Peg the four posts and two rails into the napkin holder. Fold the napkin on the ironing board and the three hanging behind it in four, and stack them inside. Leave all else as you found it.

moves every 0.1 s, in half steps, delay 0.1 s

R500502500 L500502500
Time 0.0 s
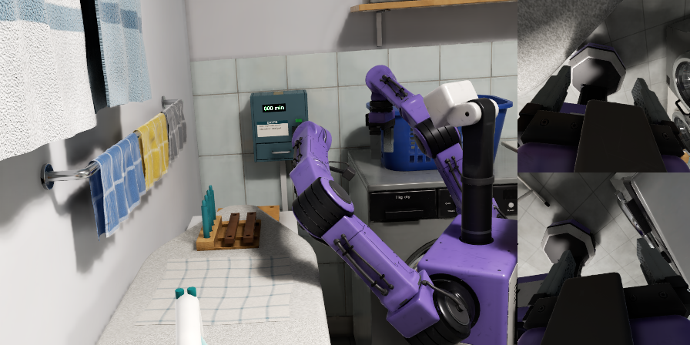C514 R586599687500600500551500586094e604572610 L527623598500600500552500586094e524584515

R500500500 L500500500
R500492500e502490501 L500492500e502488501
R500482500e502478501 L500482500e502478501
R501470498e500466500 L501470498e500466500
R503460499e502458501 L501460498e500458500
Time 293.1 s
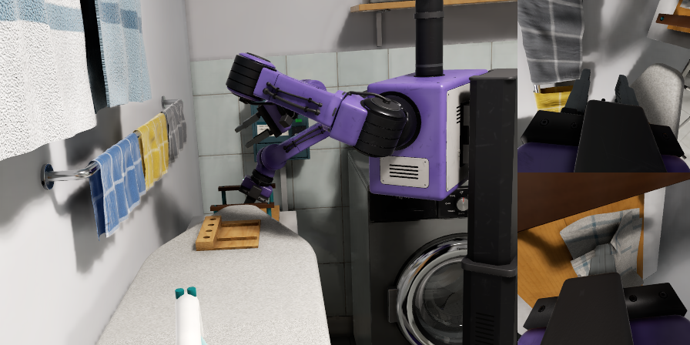C514 R476646702450586499414450504000e580565703 L483574655414550511550587498040e494527576

R523504500 L503506503500500500460
R525504500 L514524522501500498500
R524504498 L528544541501502496500e516522546
R524504498 L538558555499502496500e521532560
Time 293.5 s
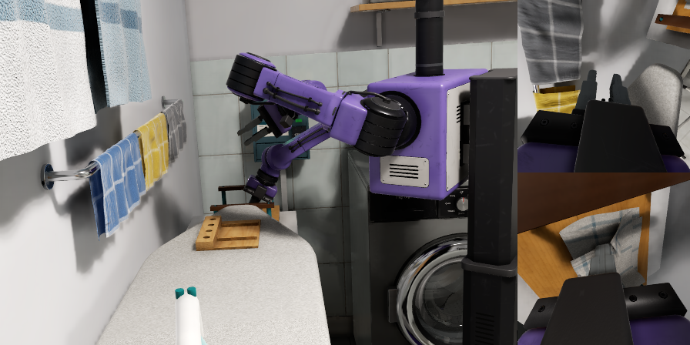C514 R480646702450586499414450504000e584564706 L484575656414550511550586498008e495528577

R523506500 L541562559499502496500e525536562
R523504500 L541560559502502494500e528536560
R522502499 L542562557502502494500e529540557
R515488499 L542562557502504494500e532542555
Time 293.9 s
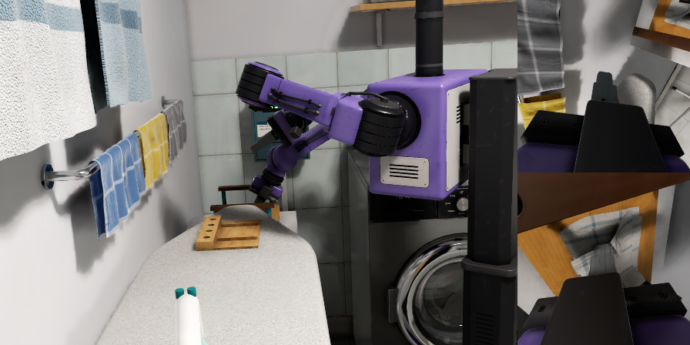C514 R484646702450586499414450504000e587562709 L491585666416553512553585497000e499534589

R506472500 L542562557502504494500e535542552
R501458503 L541562559502504494500e536546549
R497458501 L540562556502502494500
R487470506496498499500 L527566545500502494500
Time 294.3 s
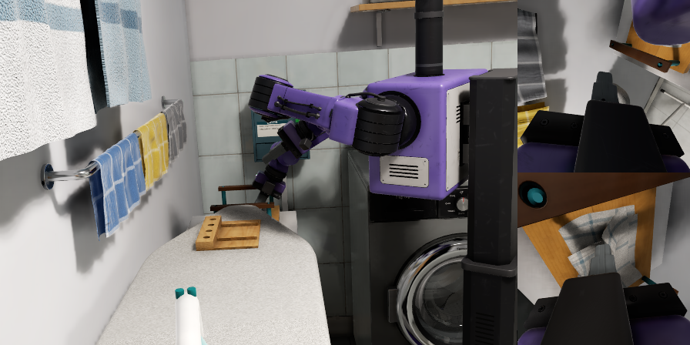C514 R486642701450587499414450504000e589559711 L498596677418555513556583497000e506542599

R476486509492496497500 L513572534
R466496513491494497500 L503576527501502496500e518548517
R463500515491494497500 L500578523501502496500e518550517
R463500515491494497500 L500578523500500494500
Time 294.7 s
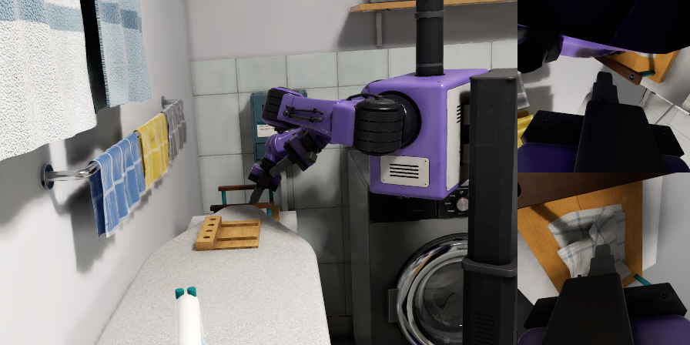C514 R483638703451587495413451504000e588560709 L502609684419558514558582497000e512551605

R466500513492496497500 L500576523
R473506512492496497500 L502576524499500496500
R483516507494498498500 L500574523501502496500e531548515
R488522504494498498500 L494564517e524542510
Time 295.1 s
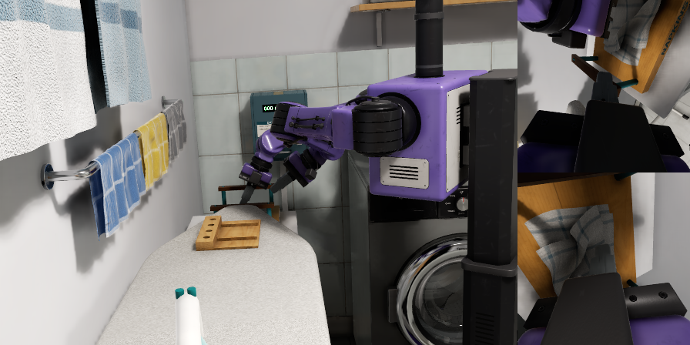C514 R476638706453588488412453504000e582565705 L502623689421560513560580497000e517560609

R490522503496498499500 L488552511e513532500
R493516502 L490530505
L495514502
hold
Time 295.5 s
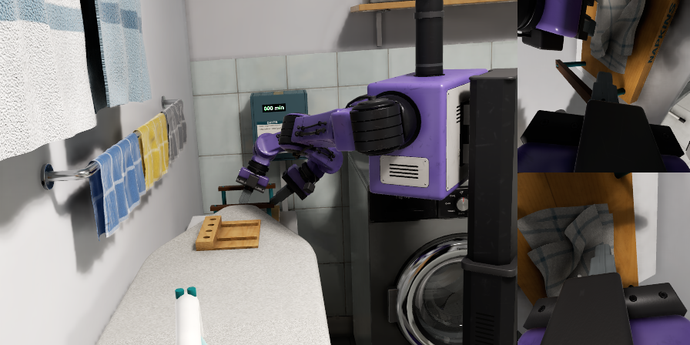C514 R474641706454588485411455504000e578568701 L501632691422561514561579497000e521566610

hold
hold
R500504500503502499500 L494512498501502504500
R500506500503502497500 L490522499503504510500
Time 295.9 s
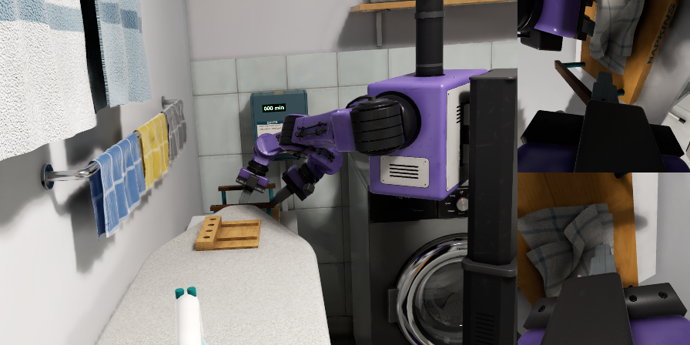C514 R474641706454588485411454504000e578568701 L501632691422561514561579497000e521567610

R498506499506502496500 L486528497504506512500
R498506499506502496500 L485528499506506515500e502524494
R498504499508504496500 L485530499506506515500e501530492
R500506500506504496500 L485530499506506515500e503532492
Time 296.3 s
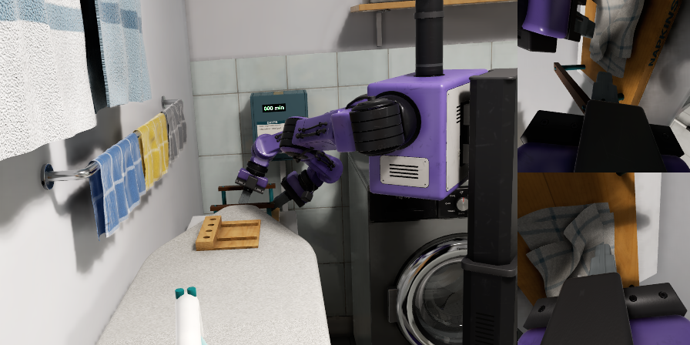C514 R474642706456589488410456504000e577568700 L499636691418555518556583497000e521569609

R500510500 L481528500
R500514500 L478526501
R500516500 L476526502
R500516500 L478524503
